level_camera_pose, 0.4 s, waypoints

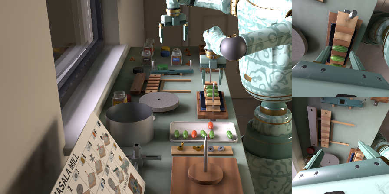R 117 524 1907, 0 100 -1, 96 0 29, 110. L 273 662 1668, -1 100 1, 99 1 -11, 61. Base. Camera 774, -2 40 92, 100 4 0
R529631727500600499596500529110 L568665667499600501599501489061 B500500500

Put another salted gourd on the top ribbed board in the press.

L567646656499600500600501506061
